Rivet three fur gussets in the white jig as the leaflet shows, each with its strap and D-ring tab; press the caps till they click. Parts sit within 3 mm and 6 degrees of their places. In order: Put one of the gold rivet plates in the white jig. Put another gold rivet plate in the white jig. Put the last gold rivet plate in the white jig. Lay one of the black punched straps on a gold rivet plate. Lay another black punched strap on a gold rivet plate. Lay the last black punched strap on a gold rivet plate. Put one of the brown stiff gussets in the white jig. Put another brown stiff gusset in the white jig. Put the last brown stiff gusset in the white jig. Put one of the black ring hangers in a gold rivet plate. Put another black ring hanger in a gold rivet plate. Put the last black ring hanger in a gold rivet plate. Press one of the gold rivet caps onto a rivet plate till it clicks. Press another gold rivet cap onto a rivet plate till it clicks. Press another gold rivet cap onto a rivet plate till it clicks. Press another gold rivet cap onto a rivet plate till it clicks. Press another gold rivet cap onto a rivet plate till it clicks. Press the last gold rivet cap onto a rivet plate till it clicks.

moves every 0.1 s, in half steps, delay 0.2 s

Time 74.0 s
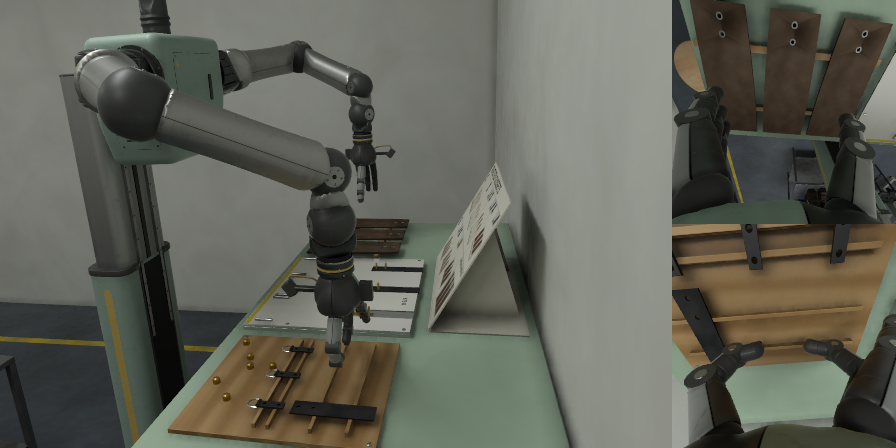C516 R496611448502600503520497598042t500469629i523603629m500528631r477602629e432504433 L516586645500600500480500402126t500576645i523426647m500426647r477426647e468484693

R471508410
R478512432
R488520469498500501500
R494520492
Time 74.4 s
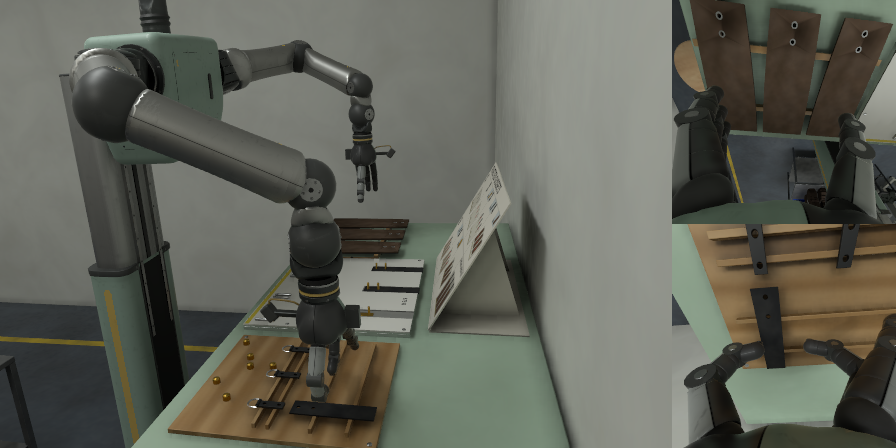C516 R491612427502600501520499598042t500469629i523603629m500528631r477602629e425503430 L516586645500600500480500402126t500576645i523426647m500426647r477426647e469484693

hold
R500500503
hold
hold
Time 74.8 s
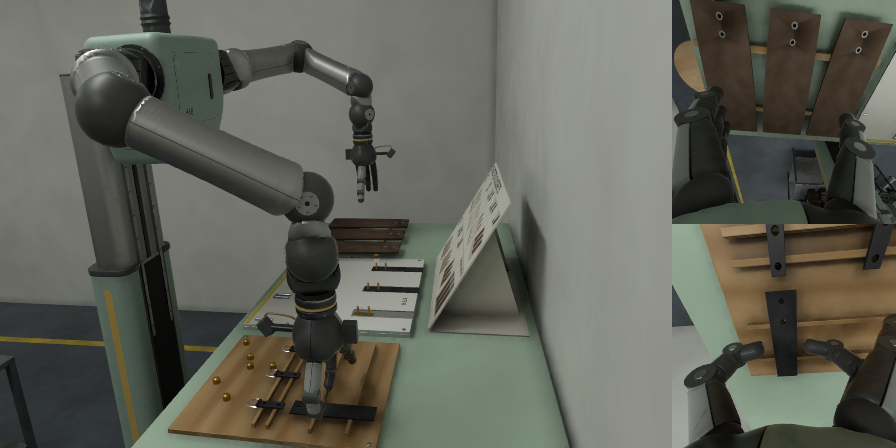C516 R490615425501600500520499598042t500469629i523603629m500528631r477602629e425505430 L516586645500600500480500402126t500576645i523426647m500426647r477426647e469484693

hold
hold
R500498503
hold
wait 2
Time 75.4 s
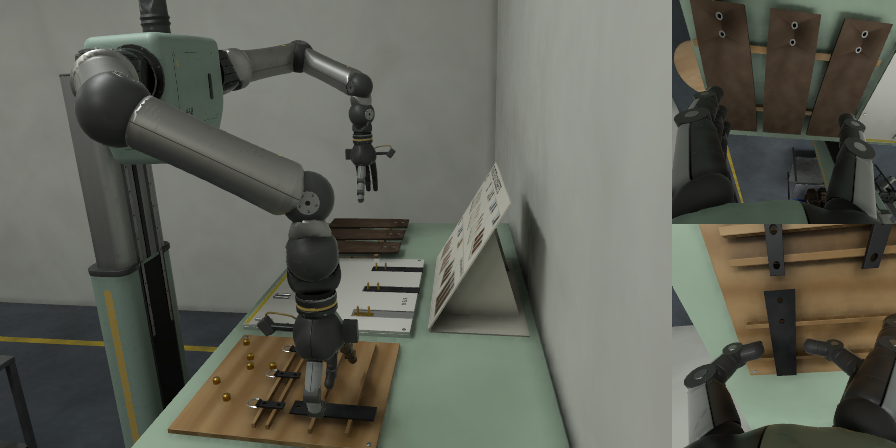C516 R490615425501600500520499598042t500469629i523603629m500528631r477602629e426505430 L516586645500600500480500402126t500576645i523426647m500426647r477426647e469484693

R497508502
R496518501500502500500
R496522501
R498518501
R498512501
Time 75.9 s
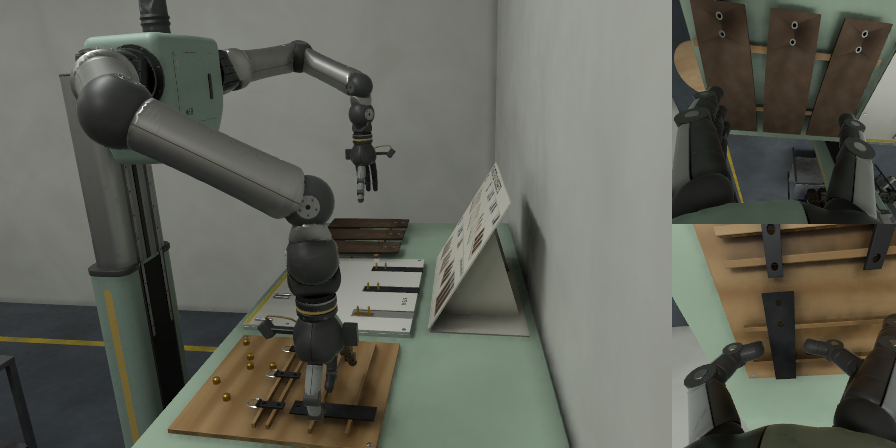C516 R490617425501600500521499598042t500469629i523603629m500528631r477602629e426506431 L516586645500600500480500402126t500576645i523426647m500426647r477426647e469484693

hold
hold
hold
Rt500504500m500496500
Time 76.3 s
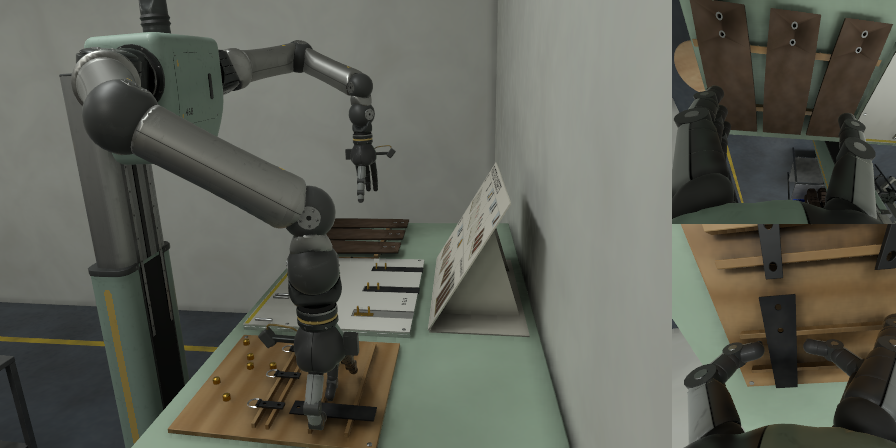C516 R490620425501600500521499598042t500469629i523603629m500528631r477602629e427507431 L516586645500600500480500402126t500576645i523426647m500426647r477426647e469484693

Rt500506500m500495500
Rm500495500
Rt500504499m500495500
Rt500503499m500495500
Rm500495500
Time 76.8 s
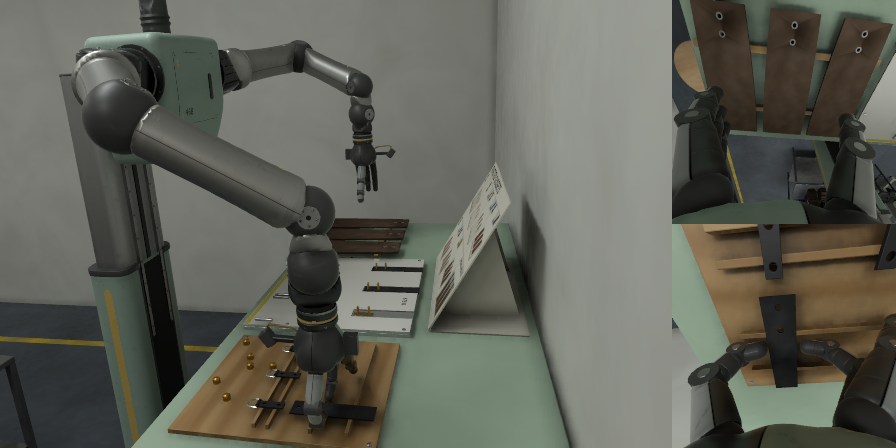C516 R490620425501600500521499598033t500474630i523603629m500524631r477602629e427507431 L516586645500600500480500402126t500576645i523426647m500426647r477426647e469484693

Rt500503500m500495500
Rt500498500m500499500
Rt500500499i500499501m500497498r500499501
Rt500502498i500494505m500495497r500495504
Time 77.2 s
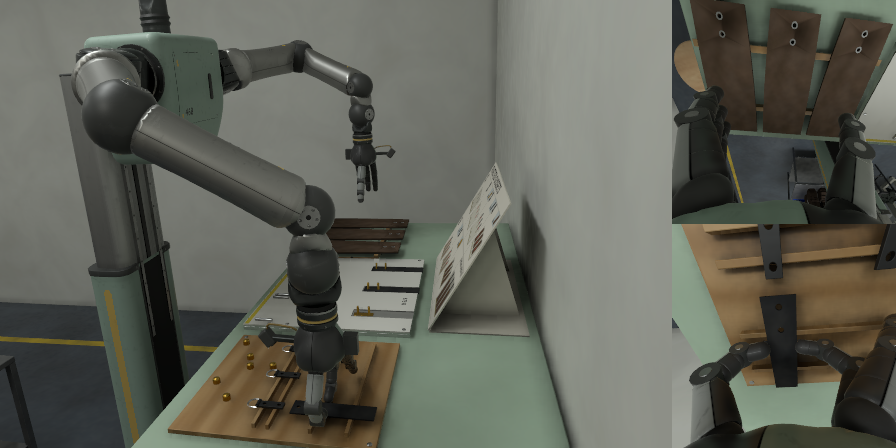C516 R490620425501600500521499598026t500476629i523603629m500520631r477602629e427507431 L516586645500600500480500402126t500576645i523426647m500426647r477426647e469484693

R497492500t500504499m500494498r500494505
R498480501t500504499i500494505m500494498r500494505
R499468506t500505498i500494505m500493497r500494505
R500460510t500506498i500494505m500492497r500494505
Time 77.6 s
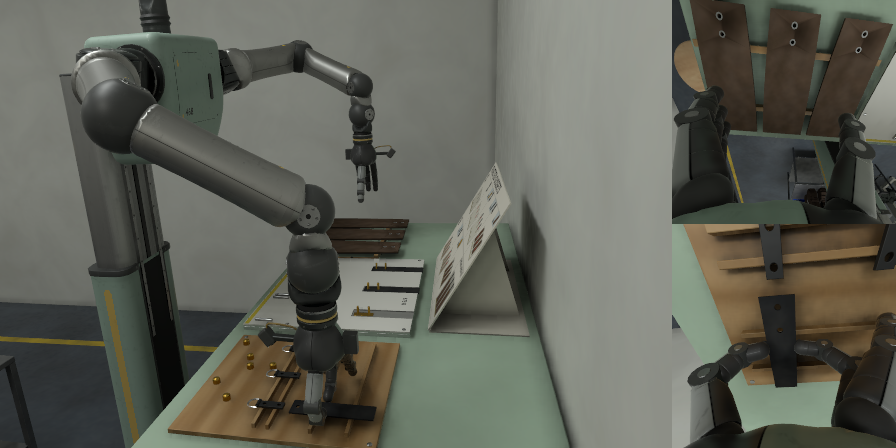C516 R490619425501600500521499598026t500475629i523597634m500518630r477597634e426506431 L516586645500600500480500402126t500576645i523426647m500426647r477426647e469484693

R503462520i500493505m500491496r500493505
R510474537t500506497
R517486557503500500500e519492509
R525492578504500499500i500496502r500497502e529494513
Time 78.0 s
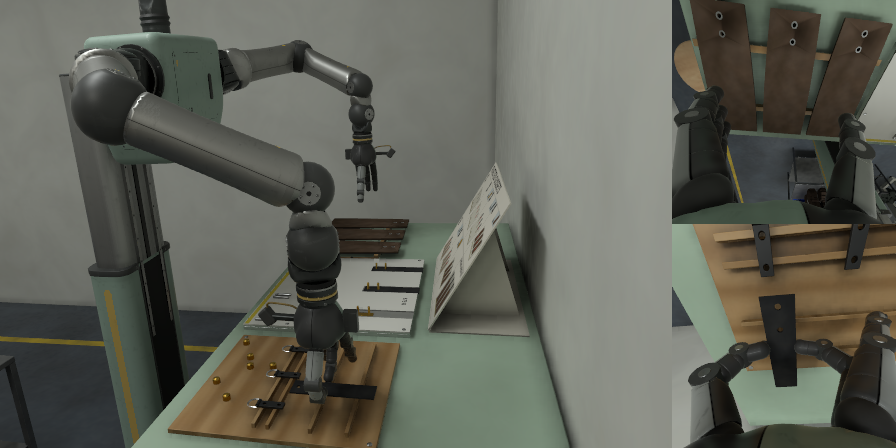C516 R491612428502600500521499598025t500476629i523591639m500519631r477591639e425504430 L516586645500600500480500402126t500576645i523426647m500426647r477426647e469484693

R530496595504500499500i500496502r500496502
R529498600504500499500i500496502
R529498600506500498500i500495502
R530498602506500498500i500495502r500496502
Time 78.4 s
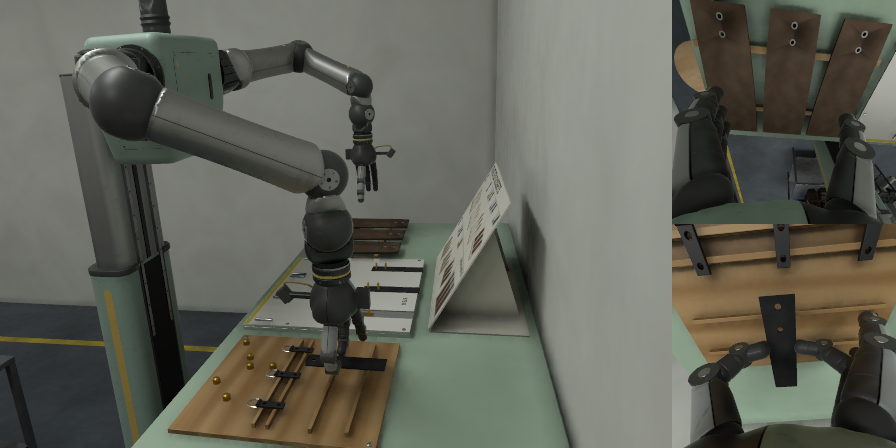C516 R496611446502600503521497598025t500476629i523585642m500519631r477586642e430503432 L516586645500600500480500402126t500576645i523426647m500426647r477426647e469484693

R530498602506500498500i500495502r500496502
R530500602506500498500e556508536
R531500604506500498500i500497501r500497501
R531498604504500499500
